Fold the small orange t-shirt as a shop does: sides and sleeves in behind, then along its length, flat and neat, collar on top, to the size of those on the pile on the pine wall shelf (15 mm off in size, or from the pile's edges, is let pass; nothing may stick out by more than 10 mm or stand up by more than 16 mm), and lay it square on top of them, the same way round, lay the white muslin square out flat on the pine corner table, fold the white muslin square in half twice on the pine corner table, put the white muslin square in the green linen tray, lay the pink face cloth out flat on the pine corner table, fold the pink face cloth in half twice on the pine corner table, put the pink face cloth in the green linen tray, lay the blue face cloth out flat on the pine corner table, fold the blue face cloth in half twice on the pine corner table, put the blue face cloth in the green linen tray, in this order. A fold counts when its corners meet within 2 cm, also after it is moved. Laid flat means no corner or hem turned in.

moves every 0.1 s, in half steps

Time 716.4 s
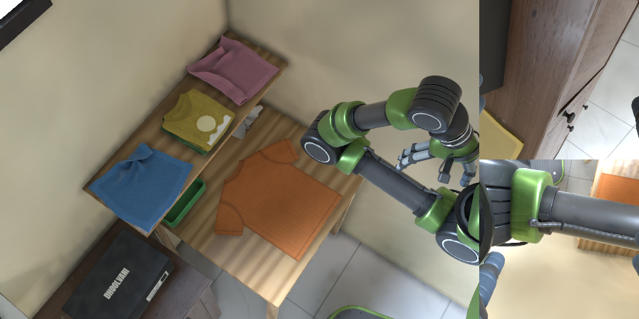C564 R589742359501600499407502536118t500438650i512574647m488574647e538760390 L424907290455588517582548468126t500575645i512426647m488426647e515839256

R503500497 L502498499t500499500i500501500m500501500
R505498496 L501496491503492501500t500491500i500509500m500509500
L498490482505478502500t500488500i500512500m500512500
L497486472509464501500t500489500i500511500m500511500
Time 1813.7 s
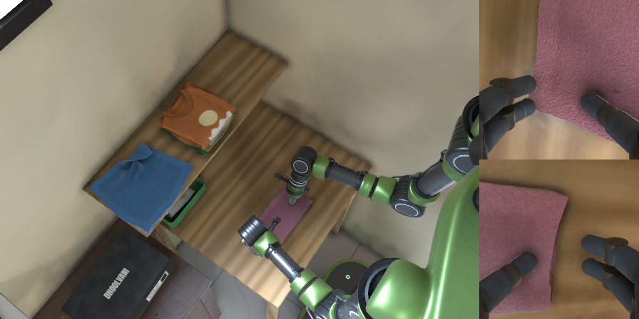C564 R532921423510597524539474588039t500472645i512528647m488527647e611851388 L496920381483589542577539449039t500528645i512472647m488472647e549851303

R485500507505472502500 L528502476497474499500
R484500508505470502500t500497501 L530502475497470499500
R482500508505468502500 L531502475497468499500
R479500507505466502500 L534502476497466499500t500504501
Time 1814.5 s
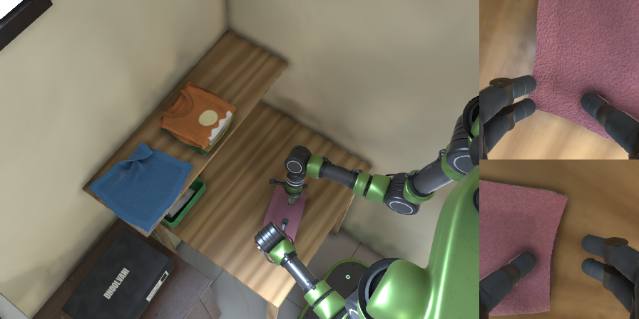C564 R525920425497595530507471595039t500471645i512528647m488527647e606850390 L505920374471591531590536477039t500528645i512472647m488472647e558852293

R468500500506458506500 L545504478499460496500
R477502500504468505500 L534502482499470496500
R487502498 L521502488499482498500
hold
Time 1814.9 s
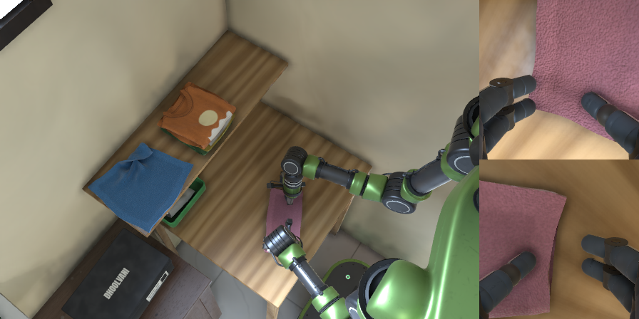C564 R521920425489595531490468594040t500471645i512528647m488527647e604849391 L510920371468591526594535494040t500529646i512472647m488472647e561851288

hold
hold
hold
R489502498503484501500 L517504494497486499500
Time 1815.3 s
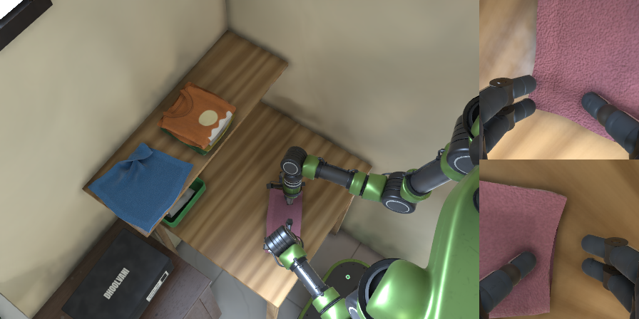C564 R521920425489595531489468594040t500471645i512528647m488527647e604849391 L511920371468591525594535495040t500529646i512472647m488472647e561851288

R477502495504470505500 L532504489497470497500
R468500492504456507500 L546504486497458497500
R465502489504452507500 L551504487499452496500
R463502485504450507500 L555504488499452496500
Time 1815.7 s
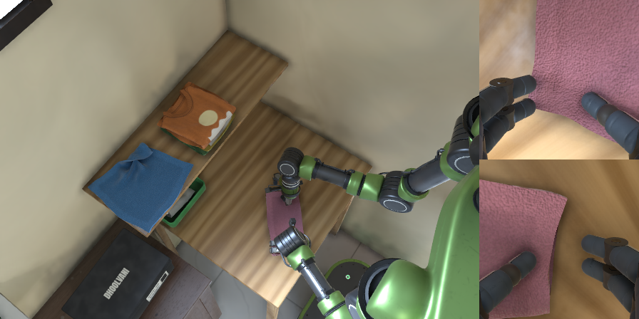C564 R516920424480594529470466589040t500471645i512528647m488527647e601849391 L517920370465592517593533515040t500529646i512472647m488472647e563851285

R462500481505448509500 L554504490498450494500t500505500
R463500479503448509500 L554504492500452494500
R464502476503450509500 L554504497500452494500
R468502475503450508500 L552504499501454496500t500505501
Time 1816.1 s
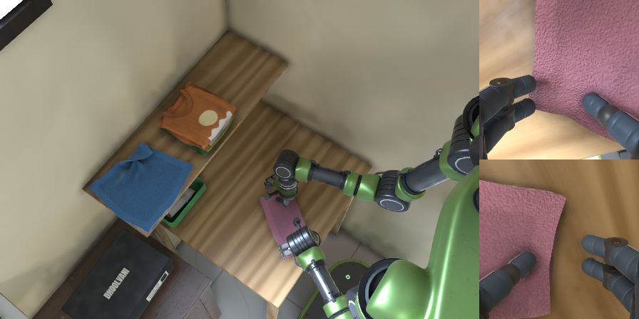C564 R510920421468592523449463578039t500471645i512528647m488527647e599848391 L525920369464593507587531538040t500530645i512472647m488472647e564851280

R469500472503452508500 L551502500501454496500
R473502471501454508500 L547502501501456496500
R475502470501456508500 L546502504501458496500
R479502469501458508500 L544504504501460496500t500504501
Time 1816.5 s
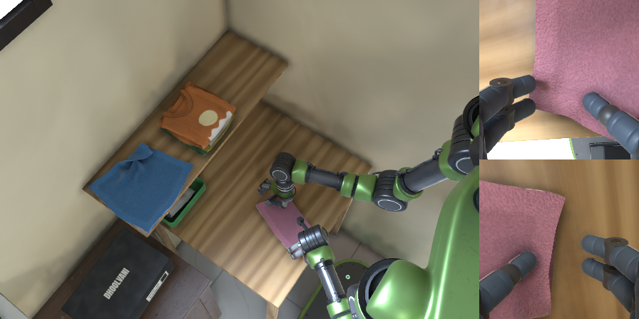C564 R505919416460590515433460563039t500471646i512528647m488527647e596848391 L532920369465594499577529557041t500530645i512472647m488472647e563850278

R483502470500460506500 L542504505501462496500
R485502469500464506500 L538504506501464496500t500503501
R488502470500466506500 L536504507501468496500
R490502470498468507500 L534504507501470496500
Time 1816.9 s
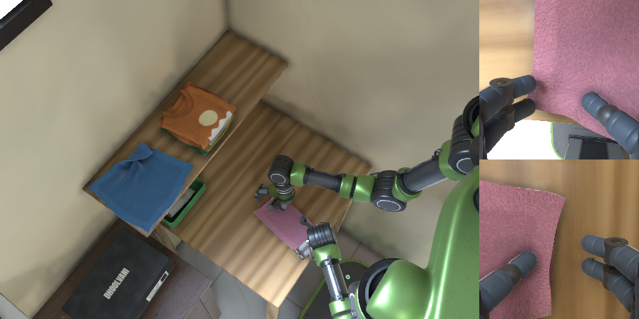C564 R503919412455589507424458549039t500471645i512528647m488527647e595847391 L537920370468595493565527571040t500529645i512472647m488472647e561850278

R492502471498468505500 L534502507501472496500
R495502472499472504500 L530502507499474498500
R496502476499476504500 L527502504499478498500
R502502480 L521502499
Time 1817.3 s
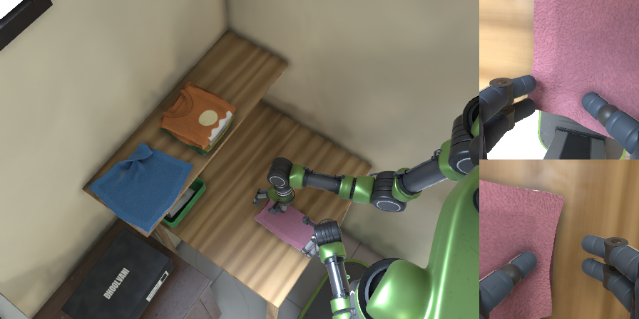C564 R502919408453588499418456538039t500471646i512528647m488527647e595847391 L541920371471595489555526579040t500529645i512472647m488472647e560851279

R506502485t500496501 L518504496t500504501
R509502489 L515504493500496500500
R509502490 L512504492
hold
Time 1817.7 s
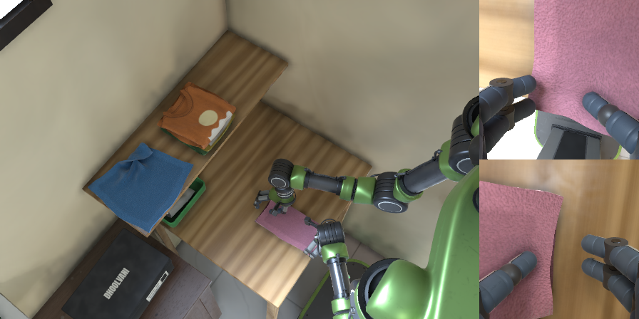C564 R502919406452588498418456536039t500471646i512528647m488527647e596848390 L543920371471595489553525581041t500530646i512472647m488472647e560850278

R507502496 Lt500503501
Rt500496500
hold
hold
R507502496t500495501 L506504494
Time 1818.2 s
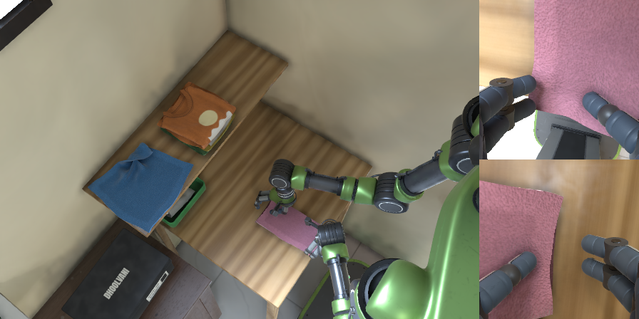C564 R503919406452588498418456536039t500471645i512528647m488527647e597848390 L543920371471595489553525581041t500530646i512472647m488472647e560850278

R509502495 L510504492
R512502492 L511504490t500502501
R512502492 L511504490
hold
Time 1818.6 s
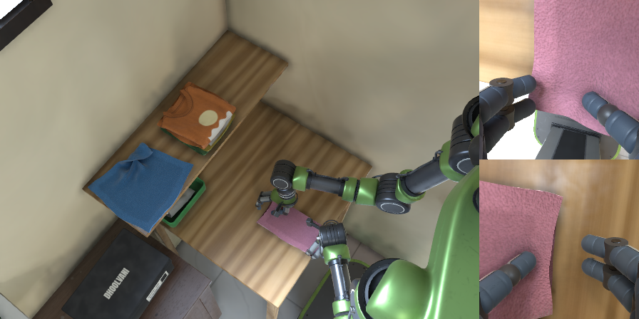C564 R504919406452588498418456536040t500471645i512528647m488527647e598848389 L545920370471595489553525581040t500529646i512472647m488472647e559850277

Lt500502500
Rt500496501
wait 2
R503490497t500493501i500503500m500503500 L502492495t500505500i500498500m500498500
R504480499 L502480495
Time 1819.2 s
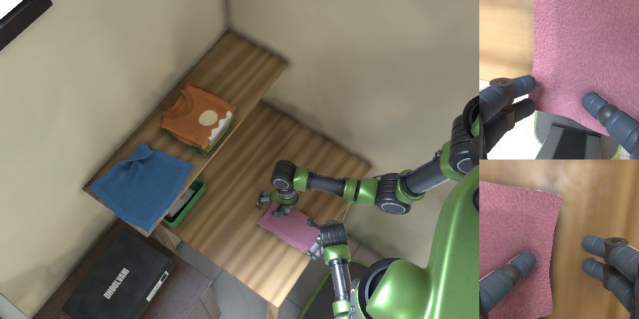C564 R504919405452588498418456536041t500470645i512528647m488528647e598848389 L545920370471595489553525581041t500530646i512472647m488472647e559850276

R504470499t500493501 L503470497t500505500m500498500
R506466498 L501464497498502501500
R527470497501500502500t500500499 L499470490501510504500t500499500i500499500
R549480496499500504500t500503499 L498480482503520508500t500498500
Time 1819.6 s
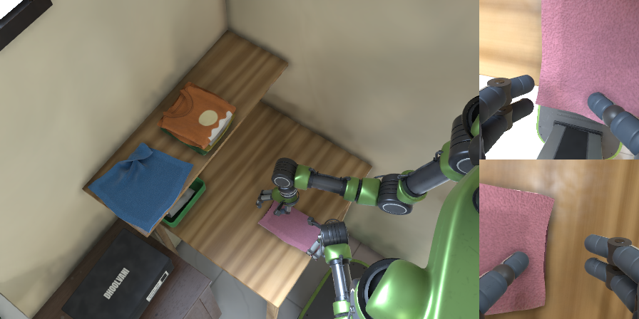C564 R505914405452588498418456536049t500464646i512530647m488530647e600849389 L545915369471595489554526580047t500534646i512470647m488470647e559850276

R571490497499500509500t500504499 L497488473504526511500
R579494496499498509500 L497490472505530513500t500498500
R583496495499498511500t500502500 L498492469505532515500
R583496495501500508500 L497492472505532515500
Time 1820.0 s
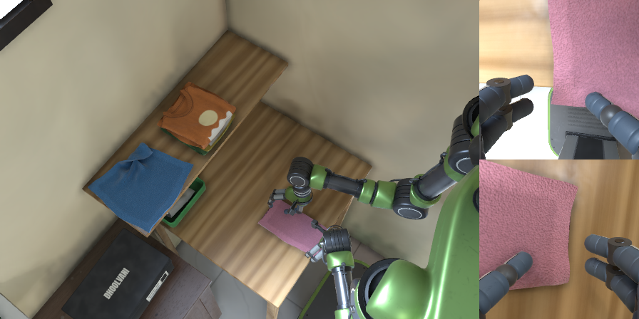C564 R516913405448586498420452536046t500468645i512531647m488530647e613851386 L544914365464593496564528572045t500532646i512470647m488470647e560849269

R583496495499500509500 L496494470503532514500
R583494497499500509500 L494494470503532514500
R583496497499500509500 L494494470505532513500
R583496495501500510500 L496494470505532515500
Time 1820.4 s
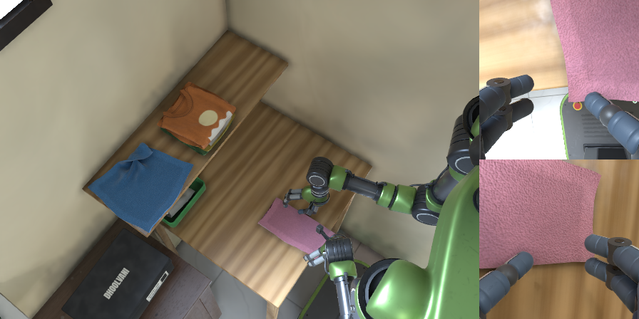C564 R529912404444583497422449536045t500468645i512531647m488530647e627852381 L543913361457590505573532560045t500532646i512470647m488470647e560847262

R582496491501500510500 L499494471505532515500
R578498488499500511500 L499496473505532515500
R570500482499500509500 L503498478505534515500
R564502476499500511500 L505502484505536515500
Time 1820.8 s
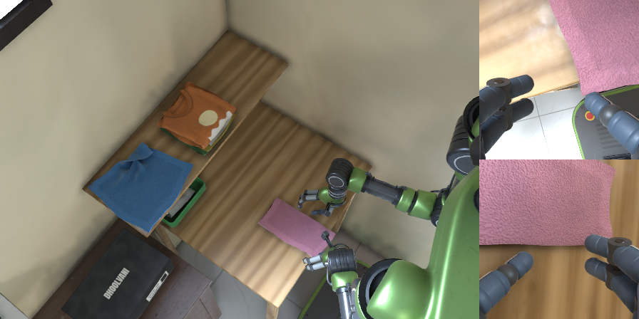C564 R541912403440580497425445536045t500468645i512531647m488530647e639850375 L543912357451586516580536548045t500532646i512470647m488470647e560844255

R557504468499500511500 L509506489505536515500
R554506465499500511500 L510508492505538515500
R548508462499500511500 L513508494505538515500
R548508460499500511500 L513508494506538517500
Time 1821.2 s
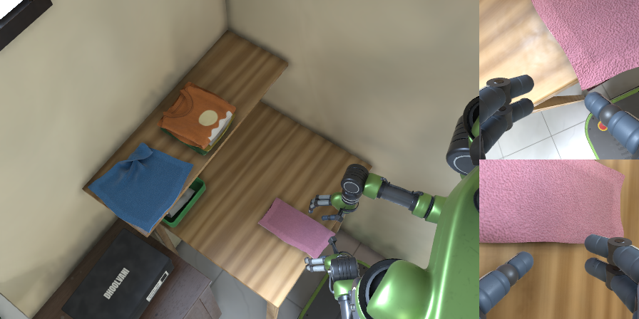C564 R550913398435576497428441536045t500468645i512531647m488530647e650847369 L544913356449581528585542532045t500532646i512470647m488470647e559842250

R548508460499500511500 L515508493506538517500
R548508460499498511500 L513508495506538517500
R548508460499498511500 L513508495506538517500
R548508460499500511500 L513508495504538518500
